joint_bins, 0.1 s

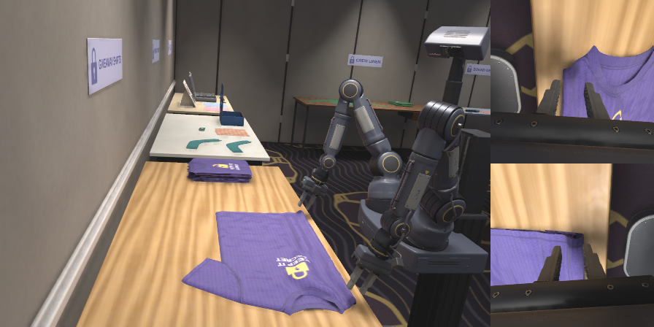R joints 6 26 -24 138 -14 -10 76, 354 -304 54, 37 0 -93, -93 -1 -37, 30. L joints 9 25 -24 136 -30 -9 88, 354 324 54, 37 0 -93, 93 0 37, 34. Torso joints 516. Base. Camera 855 1326 718, -13 -95 -28, -99 11 8

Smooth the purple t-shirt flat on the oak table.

126 125 127 129 129 131 127 80 128 124 129 129 128 131 128 80 128 128 128 128
